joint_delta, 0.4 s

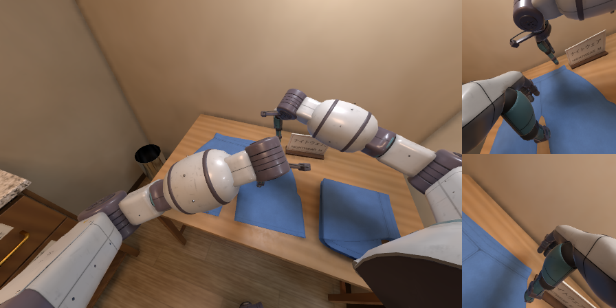R joints 55 59 -45 106 32 -80 58, 705 -421 145, -6 -10 -99, 92 -39 -2, 90, tips 21 -5 154, 30 105 155, 6 106 154. L joints 66 8 -75 122 17 -108 71, 473 -213 198, 1 -1 -100, -97 24 -1, 83, tips 21 -10 153, 30 -118 155, 6 -108 154. Torso joints 522. Base. Head -16 50. Camera 159 -21 712, 62 -18 -76, -27 -96 0

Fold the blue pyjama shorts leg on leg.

R483498494489485523507489t500507499i500496500m500494500 L483441442492472487520484t500494500i500516500m500508500 B500500500
